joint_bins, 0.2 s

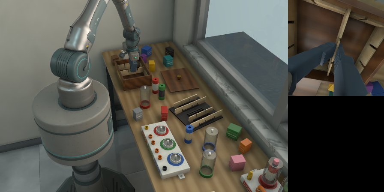R joints -58 47 109 3 23 43, 298 444 52, -1 2 -100, -21 98 2, 3. Torso joints 217. Base. Camera 249 -1014 1000, 6 78 -62, 100 -9 -1

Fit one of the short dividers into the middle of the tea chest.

128 132 127 128 125 128 0 128 128 128 128
